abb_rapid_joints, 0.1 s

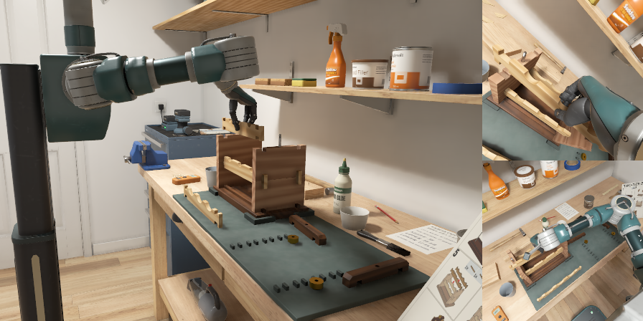R joints 101 26 -94 108 64 -79 79, 541 40 282, 0 0 -100, 99 12 0, 8, tips 16 33 124, 21 56 126, 4 55 125, -13 51 121, -28 52 109. Torso joints 807. Base. Camera -14 -1171 448, 41 89 -21, 91 -41 1
MoveAbsJ [101.3,26.4,-94.1,108.2,63.7,-78.9,78.8], vmax, fine, tool0;
g_MoveTo 7.7;
Set_thumb [15.6,32.8,124.5];
Set_index [20.8,56.2,125.8];
Set_middle [4.1,54.7,125.1];
Set_ring [-12.6,50.8,121.4];
Set_little [-28.0,51.5,109.5];
Set_torso [806.9];
Set_base [0.0,0.0,0.0];

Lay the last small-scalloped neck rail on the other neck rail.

MoveAbsJ [101.1,26.7,-94.1,108.3,63.6,-78.4,78.3], vmax, fine, tool0;
g_MoveTo 0.0;
Set_thumb [15.2,44.7,121.1];
Set_index [20.6,48.9,123.3];
Set_middle [4.2,53.3,124.0];
Set_ring [-11.9,48.5,120.5];
Set_little [-27.9,52.2,109.4];
Set_base [-0.1,0.0,0.0];
